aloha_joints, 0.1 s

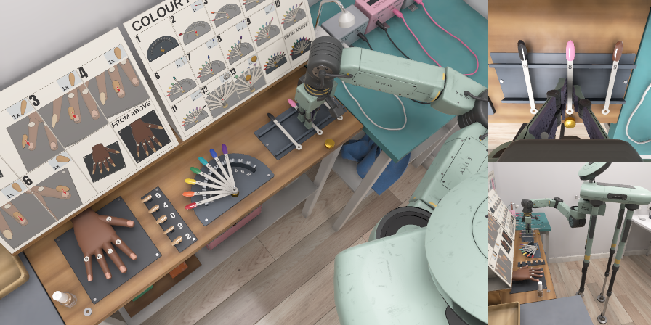R joints 57 98 -78 120 -77 96 -139, 635 29 30, 0 0 -100, 41 -91 0, 10. Torso joints 555. Base. Camera 109 338 1048, 40 -10 -91, -24 -97 1
[0.990, 1.709, -1.366, 2.089, -1.350, 1.676, -2.433, 0.09, 0.555, 0.000, 0.000, 0.000]

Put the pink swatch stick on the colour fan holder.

[0.990, 1.709, -1.366, 2.089, -1.349, 1.676, -2.433, 0.00, 0.555, 0.000, 0.000, 0.000]
